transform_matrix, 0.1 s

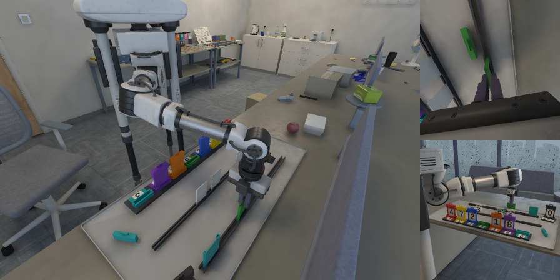R 859 112 73, 0 -1 -100, 91 42 0, 7. Base. Camera 1147 -172 567, -73 39 -56, 46 89 2
matrix: -0.424 0.906 -0.003 0.859 0.906 0.424 -0.005 0.112 -0.004 -0.005 -1.000 0.073; gripper: 0.007
base: 0.000 0.000 0.000

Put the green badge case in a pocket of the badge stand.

matrix: -0.432 0.902 -0.003 0.858 0.902 0.432 -0.005 0.112 -0.004 -0.005 -1.000 0.091; gripper: 0.004
